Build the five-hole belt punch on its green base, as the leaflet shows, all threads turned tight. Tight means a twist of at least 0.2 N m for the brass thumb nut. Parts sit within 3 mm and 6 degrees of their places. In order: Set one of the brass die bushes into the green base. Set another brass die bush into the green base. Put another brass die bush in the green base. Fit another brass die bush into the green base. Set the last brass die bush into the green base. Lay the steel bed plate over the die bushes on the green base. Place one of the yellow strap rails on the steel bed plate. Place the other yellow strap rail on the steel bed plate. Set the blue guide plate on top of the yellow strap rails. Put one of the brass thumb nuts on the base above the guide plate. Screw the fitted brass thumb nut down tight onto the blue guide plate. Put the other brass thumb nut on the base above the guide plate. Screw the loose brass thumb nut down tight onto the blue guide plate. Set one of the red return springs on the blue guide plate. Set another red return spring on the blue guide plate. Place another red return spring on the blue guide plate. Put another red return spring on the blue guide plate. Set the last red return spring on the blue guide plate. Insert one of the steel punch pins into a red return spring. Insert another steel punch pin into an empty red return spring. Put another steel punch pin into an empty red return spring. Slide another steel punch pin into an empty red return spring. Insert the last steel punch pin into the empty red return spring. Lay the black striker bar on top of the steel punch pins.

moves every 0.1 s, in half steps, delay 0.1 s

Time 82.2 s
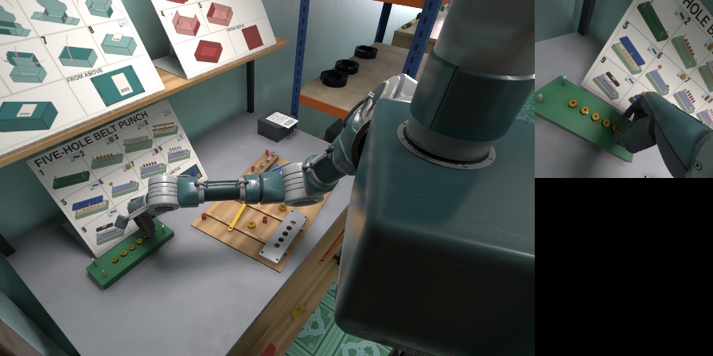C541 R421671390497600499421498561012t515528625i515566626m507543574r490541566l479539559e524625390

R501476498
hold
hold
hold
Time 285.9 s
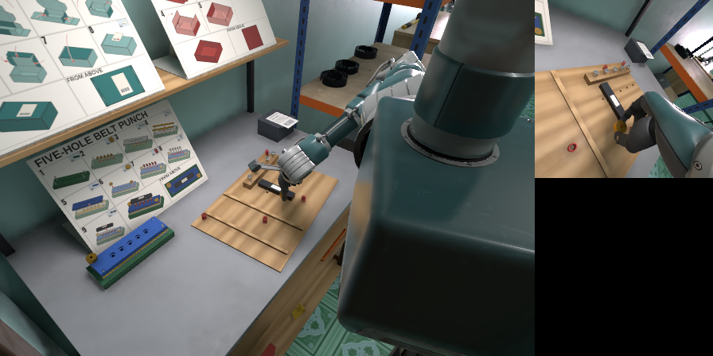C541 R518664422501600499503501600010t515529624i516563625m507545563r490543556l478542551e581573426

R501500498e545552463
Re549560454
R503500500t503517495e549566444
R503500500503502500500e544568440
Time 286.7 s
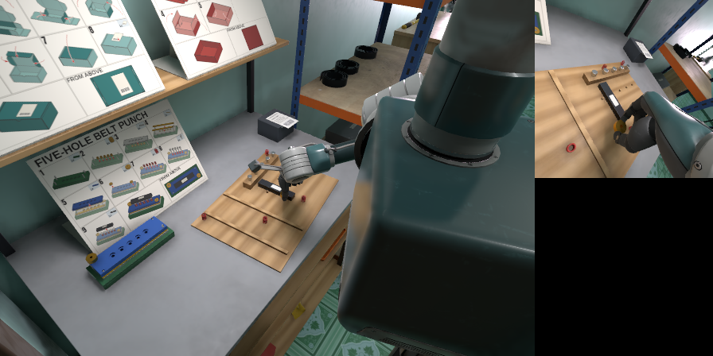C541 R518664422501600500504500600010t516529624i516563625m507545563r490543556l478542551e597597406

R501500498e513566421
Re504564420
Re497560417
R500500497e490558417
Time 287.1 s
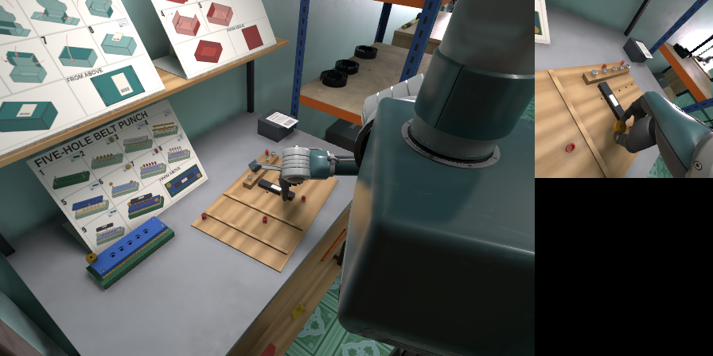C541 R518664423501600500504500600010t516529624i516563625m507545563r490543556l478542551e600612390

Re482556417
Re478550424
R501500498e484528453
Re494508484
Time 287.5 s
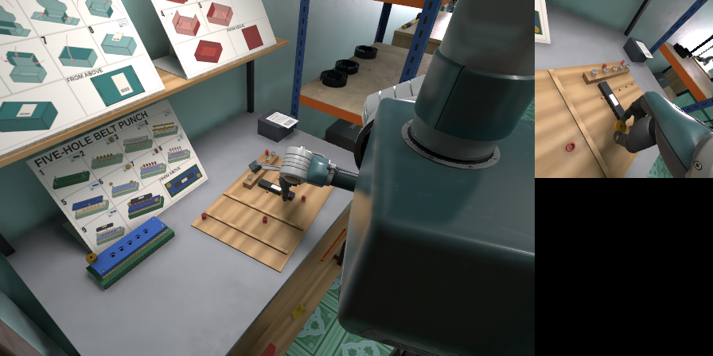C541 R518664423501600500503500600010t516529624i516563625m507545563r490543556l478542551e596623373

hold
hold
hold
R476496488500490500500
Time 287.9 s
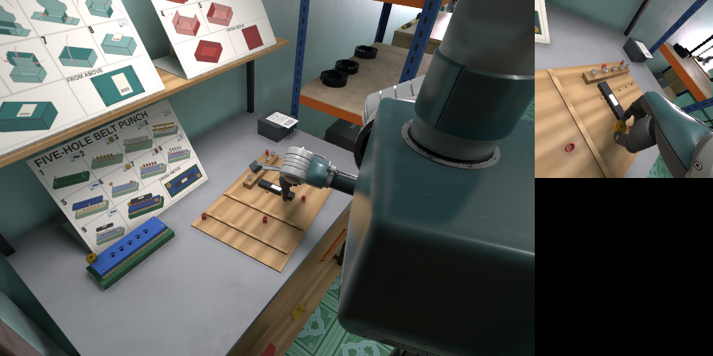C541 R518664423501600500504500600010t516529624i516563625m507545563r490543556l478542551e596625370

R452492481500478500500
R431490476500470500500
R422492472500466500500
R417492472500462500500
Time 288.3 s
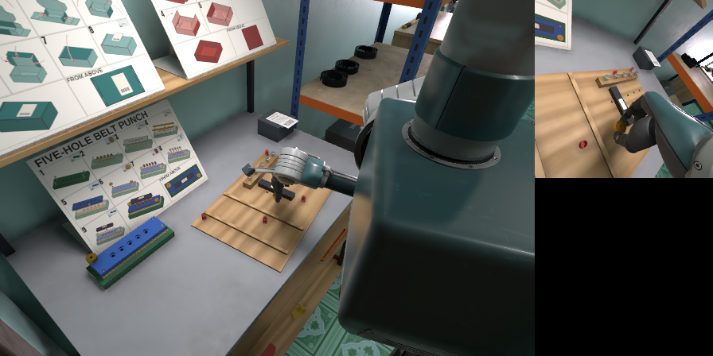C541 R512664420501600500493500600010t516529624i516563625m507545563r490543556l478542551e592625374

R417492472502462501500e463502543
R419492470502462501500
R419492470499462502500
R419492470499462502500
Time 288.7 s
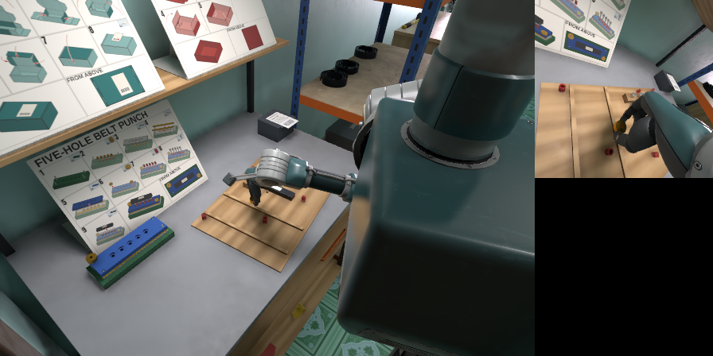C541 R495662415501600501467499594010t516529624i516563625m507545563r490543556l478542551e583627382

R419494470499462502500
R419494470502462501500
R419494470502462501500
R420496471499462502500
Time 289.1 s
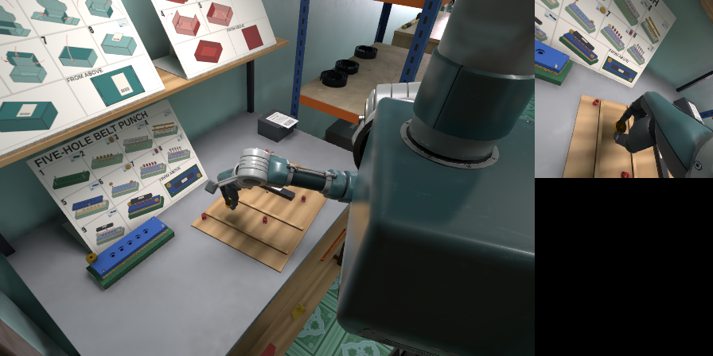C541 R475661408500600501439499579010t516529624i516563625m507545563r490543556l478542551e572628388

R420496471499462502500
R420496471500462503500
R420496468500462503500
R420498468499462502500
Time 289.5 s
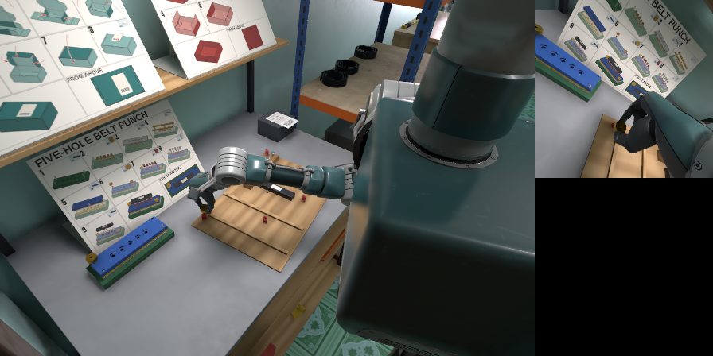C541 R458661402500600501420499560010t516529624i516563625m507545563r490543556l478542551e559628393

R419498470499462502500
R420498471500462503500
R425500472502464501500
R443512477500472500500
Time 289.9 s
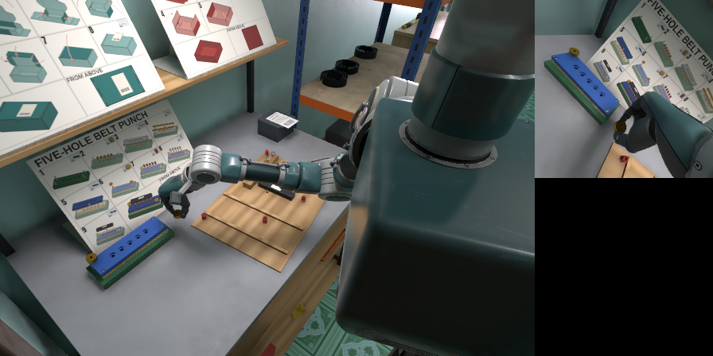C541 R441661396499600501406499535010t516529624i516563625m507545563r490543556l478542551e545626396

R463524484499482502500
R484520491
R496506495
Rt501517495
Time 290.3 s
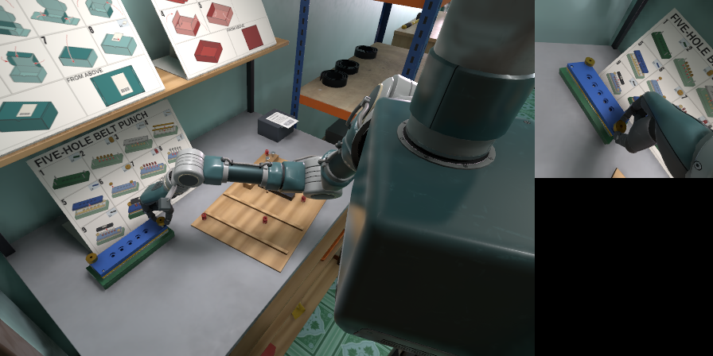C541 R431665393499600501402499521010t516529624i516563625m507545563r490543556l478542551e538625396

hold
hold
hold
hold
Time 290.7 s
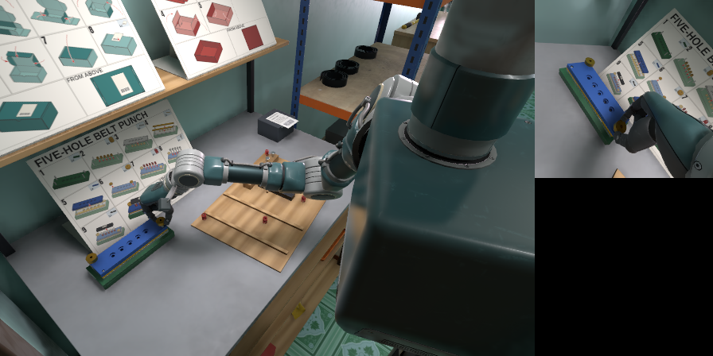C541 R431665393498600501402498521010t516529624i516563625m507545563r490543556l478542551e538626396

R502498497
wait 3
R502504497
R502508497
R502508497500498500500
R501504498
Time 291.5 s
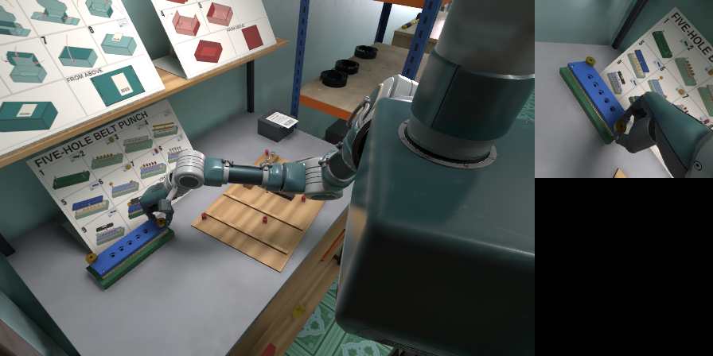C541 R432666393499600500402498521010t516529624i516563625m507545563r490543556l478542551e538626395

R503504500
R501504498
hold
hold
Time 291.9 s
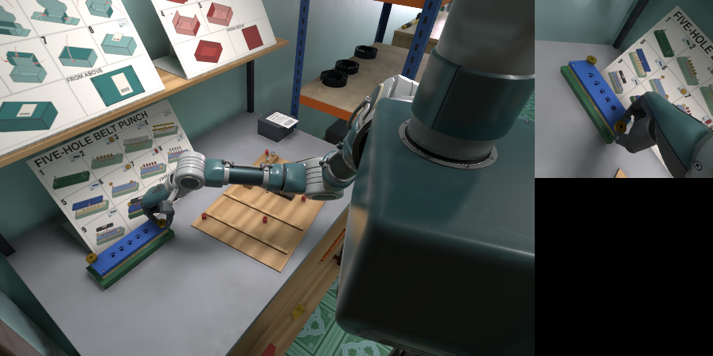C541 R432667393499600501402498520010t515529624i516563625m507545563r490543556l478542551e538626395

hold
R502500497
R502502497500504500500
R502502497500516500500
R502500497500530500500
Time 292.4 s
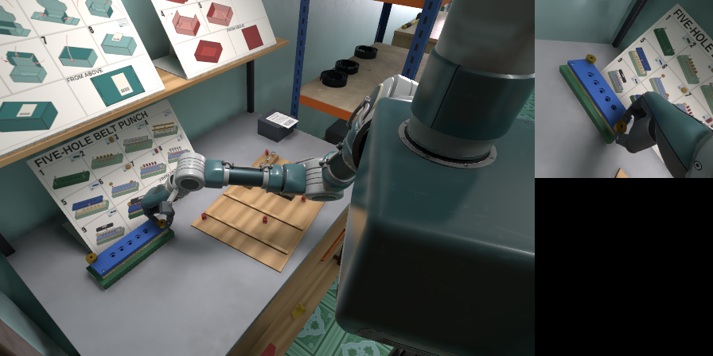C541 R432667393499600500403499523010t515529624i516563625m507545563r490543556l478542551e538626395

R502500497502538501500
R501500498503542500500
R501500498501542498500
R501500498500540500500e481512467
